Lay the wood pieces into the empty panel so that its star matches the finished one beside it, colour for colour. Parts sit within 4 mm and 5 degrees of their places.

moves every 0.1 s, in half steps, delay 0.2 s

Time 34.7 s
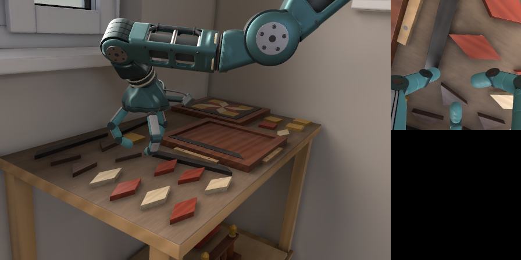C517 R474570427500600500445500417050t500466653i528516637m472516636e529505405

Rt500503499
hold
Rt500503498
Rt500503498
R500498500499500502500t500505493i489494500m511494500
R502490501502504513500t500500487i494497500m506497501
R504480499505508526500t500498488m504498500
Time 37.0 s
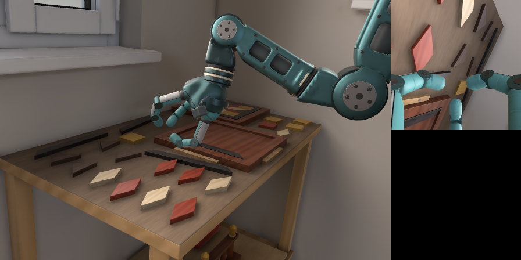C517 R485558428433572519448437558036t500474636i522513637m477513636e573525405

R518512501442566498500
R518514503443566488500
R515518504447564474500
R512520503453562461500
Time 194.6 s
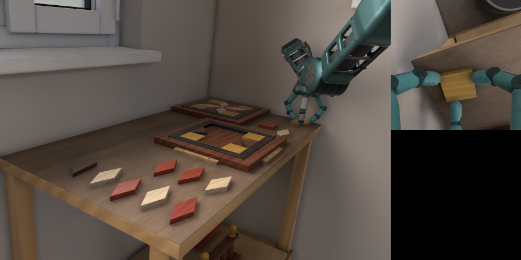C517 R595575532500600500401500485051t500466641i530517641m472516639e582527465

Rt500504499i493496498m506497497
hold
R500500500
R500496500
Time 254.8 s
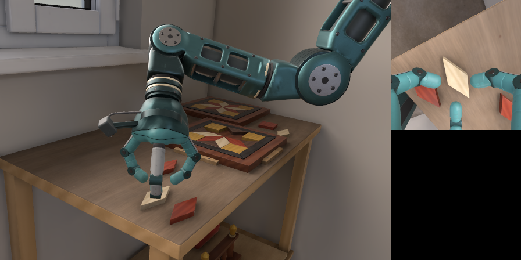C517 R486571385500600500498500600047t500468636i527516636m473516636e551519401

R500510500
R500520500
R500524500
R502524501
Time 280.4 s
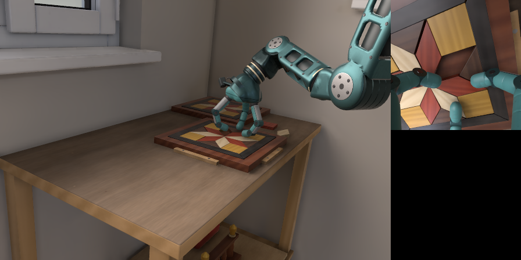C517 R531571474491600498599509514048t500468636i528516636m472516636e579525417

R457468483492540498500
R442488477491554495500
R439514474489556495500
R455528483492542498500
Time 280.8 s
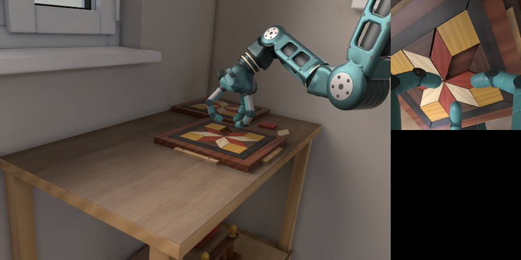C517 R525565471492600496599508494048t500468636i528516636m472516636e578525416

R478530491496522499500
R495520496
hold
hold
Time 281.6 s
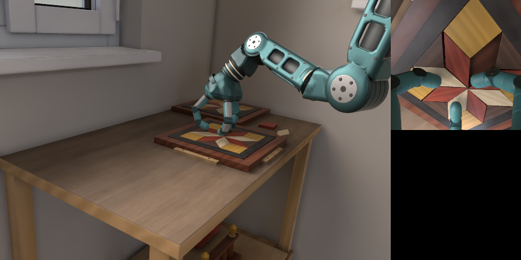C517 R517570468493600493595505469048t500468636i528516636m472516636e576525414

R502514501
R502508501
hold
hold
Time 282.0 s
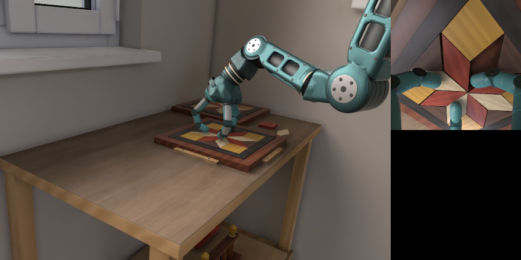C517 R517573468493600493595505469048t500468636i528516636m472516636e576525413

R496500499
R494500498
R492500500
R494500500
R496500499
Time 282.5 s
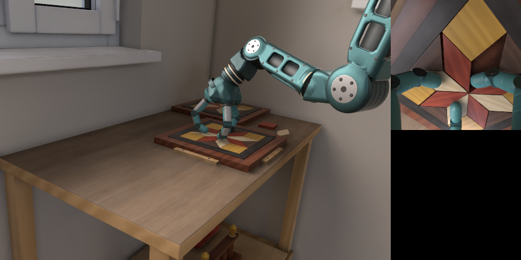C517 R517573468493600493595505469048t500468636i528516636m472516636e576525413

hold
R502498501
R506498502
R506496502
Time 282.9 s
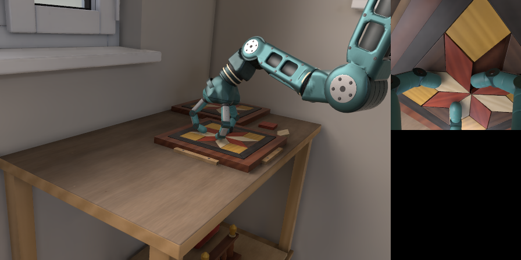C517 R516573468493600493595505469048t500468636i528516636m472516636e576525414

R504494501
R502490501
R502486501
hold
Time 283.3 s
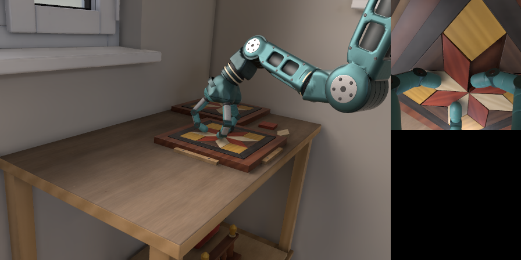C517 R517572468493600493595505469048t500468636i528516636m472516636e576525414

R502496501
hold
hold
R519490508500502500500
R542482521501506498500
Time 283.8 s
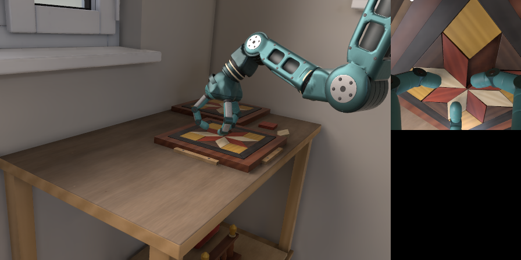C517 R517570468493600493595505469048t500468636i528516636m472516636e576525414

R575480536501510496500
R599486548504512495500
R613490554504514495500
R615496556504516495500
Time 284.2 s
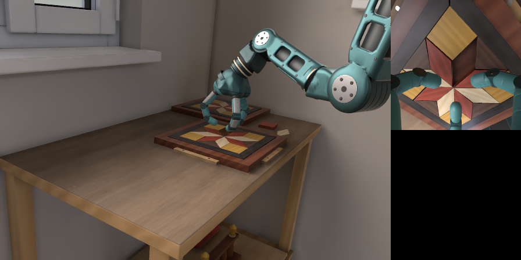C517 R525568472494600494594504466048t500468636i528516636m472516636e578525414

R615500556504516493500
R613506556504516493500
R606510552504514493500
R593516546504512495500
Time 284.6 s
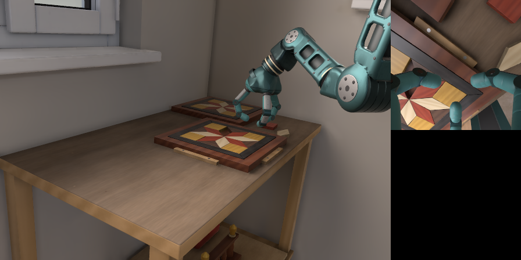C517 R549567484496600497590502456048t500468636i528516636m472516636e582525415

R566518532503508497500
R538518519501506496500
R517512507
hold
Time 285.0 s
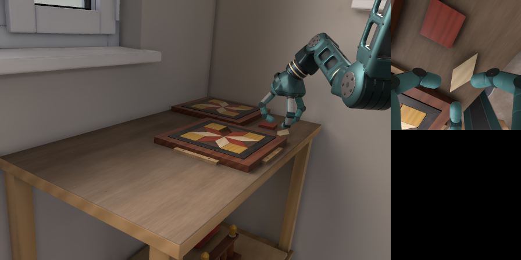C517 R568569493499600500585501448048t500468636i528516636m472516636e585524419

hold
R498500499
hold
hold
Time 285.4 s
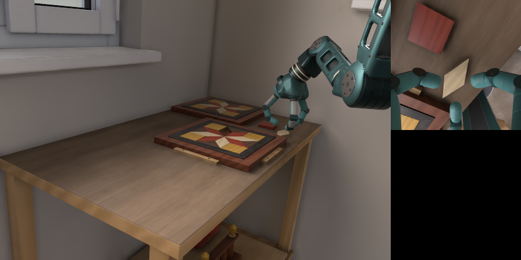C517 R570571494500600500585500447048t500468636i528516636m472516636e586524420

R500510500
R500520500502498501500
R500526500
R500524500500500500500
R500520500
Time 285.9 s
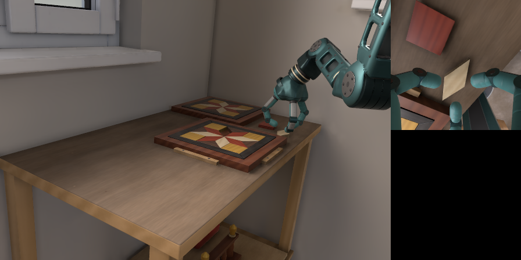C517 R570573494500600500585500447048t500468636i528516636m472516636e586524419

R500516500
hold
R500504500
hold
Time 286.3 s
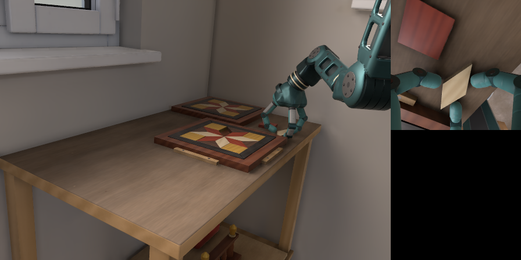C517 R570577494500600500585500447048t500468636i528516636m472516636e586524419

hold
Rt500502500i497499500m502499500
Rt500507500i493496500m507496500
Rt500500501i499499500m501499500
Rt500502500i497498499m503498499
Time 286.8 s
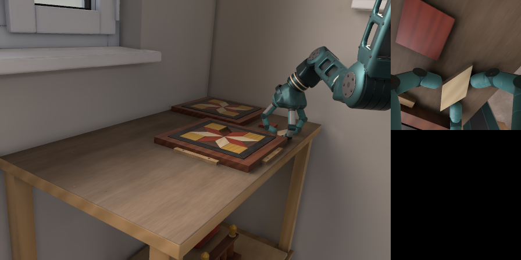C517 R570578494500600500585500447046t500469636i527516636m473516636e586525419

hold
Rt500503499i497498499m503498499
hold
hold
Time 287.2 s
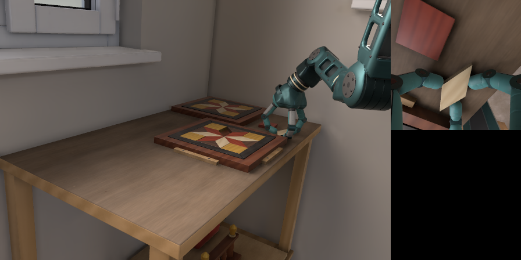C517 R570578494500600500585500447040t500471637i524514636m476514636e586525419

R500498500
R500496500
R500490500
R500482500
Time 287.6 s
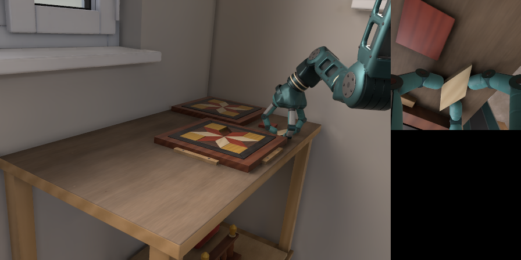C517 R570578494500600500585500447039t500471637i524514636m476514636e586525419

R494472498500498500500
R472464490500492500500
R442460479500486500500
R411466468500480500500
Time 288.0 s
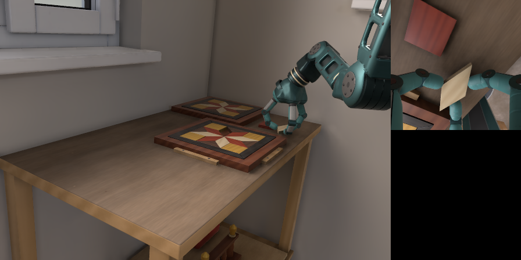C517 R569573494500600500586500448039t500471637i524514636m476514636e586524419

R390474462500474500500
R380486461500470500500
R380496461499470502500
R388506461498474501500
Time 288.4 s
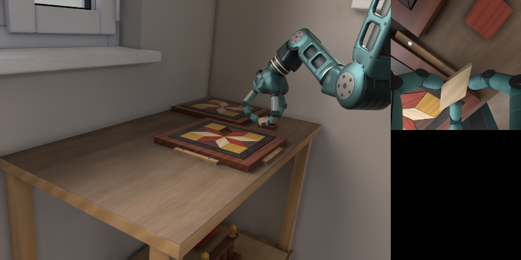C517 R550567487501600501593500463039t500471637i524514636m476514636e582525418

R402512465499478502500
R430516475499484502500
R460516488
R483512495499496502500
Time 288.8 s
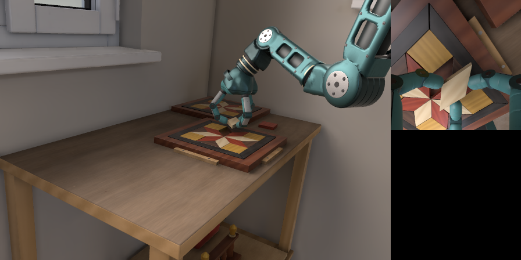C517 R528568479501600500598500480039t500471637i524514636m476514636e577524418

hold
hold
hold
hold
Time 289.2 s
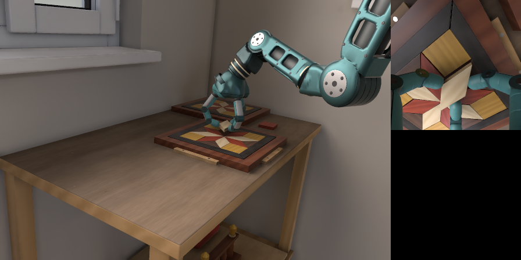C517 R525570478500600500598500483039t500471637i524514636m476514636e575524419

R502502501500502500500
R502504501498502499500
R502508501498502499500
R500508500
R500508500
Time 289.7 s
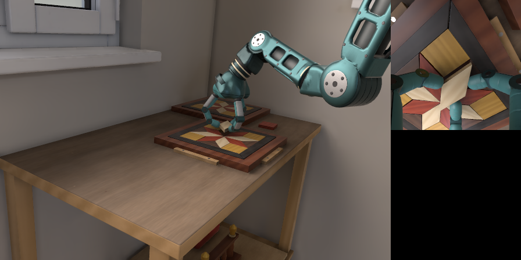C517 R525571478500600500598500482039t500471637i524514636m476514636e575524419

R500506500
R500504500
R500504500
hold
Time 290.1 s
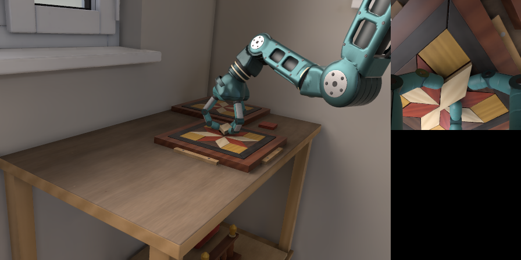C517 R525572478500600499598500481039t500471637i524514636m476514636e575524419

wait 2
Rt500501500i499499500m501499500
Rt500501500i499500500m501500500
Rt500499500i501501500m499501500
Rt500498500i502501500m498501500
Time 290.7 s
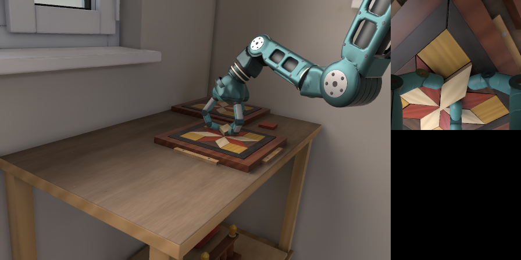C517 R525573478500600499598500481039t500471637i524514636m476514636e575524419

Rt500497500i503501500m497501500
hold
Ri502501500
hold
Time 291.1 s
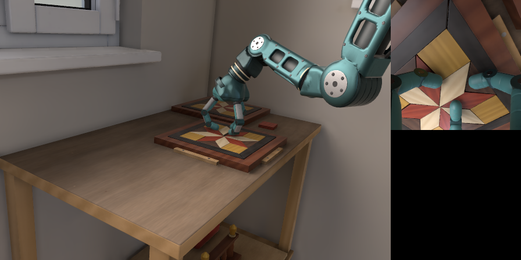C517 R525573478500600499598500481044t500469637i526515636m474515637e575524419

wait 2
R500492500t500496505i505503506m494503506
R500482500t500489514i510506514m490506514
R500472500t500485514i510506513m489506513
R502462501t500483510i515508510m485509510
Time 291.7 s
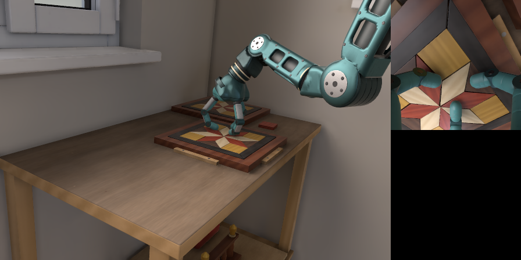C517 R525572478500600499598500481048t500467638i528516638m473516638e575524419

R513442506500504500500i511506505
R529422515500510500500t500494501
R558418529500520500500
R585426544501528498500t500499500
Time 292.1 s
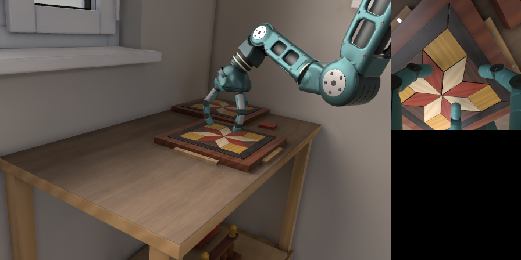C517 R526564478500600500598500480084t500449653i543525652m457525652e575524420

R606448552501534498500t500499500
R613466554500536500500
R610486553500536500500
R599500548501532498500
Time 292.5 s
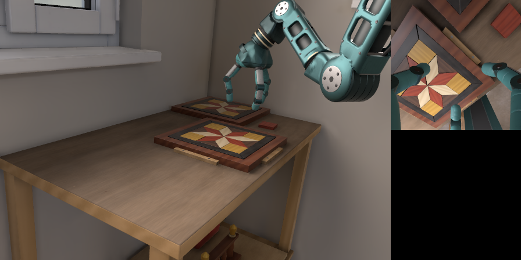C517 R542549487500600500593500463090t500447653i546527653m454527653e577522425

R571512535499522498500
R542516521501512498500
R516512509501506498500
hold
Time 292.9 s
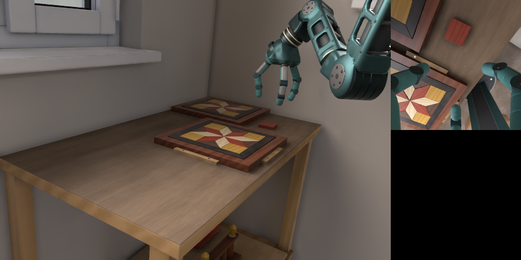C517 R561548496499600500582500443090t500447653i546527653m454527653e583522428

hold
hold
R500500500
hold
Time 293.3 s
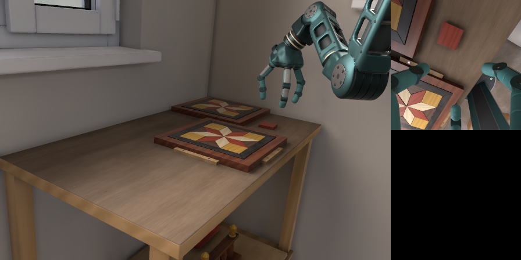C517 R564550497500600500581500441090t500447653i546527653m454527653e583522428

hold
hold
hold
hold
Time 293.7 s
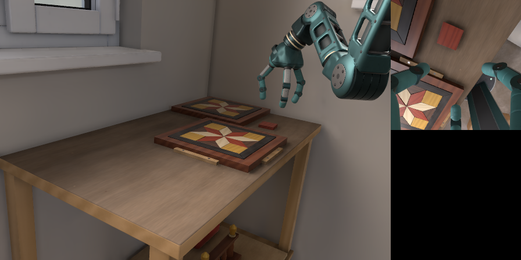C517 R564550497500600500581500441090t500447653i546527653m454527653e583522428

hold
hold
hold
hold
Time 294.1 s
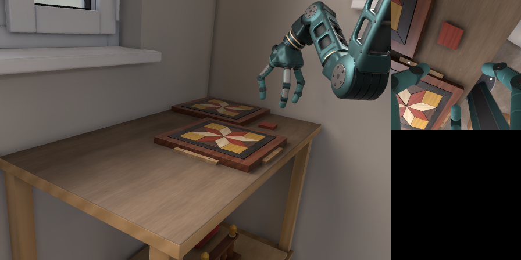C517 R564550497500600500581500441090t500447653i546527653m454527653e583522428

done
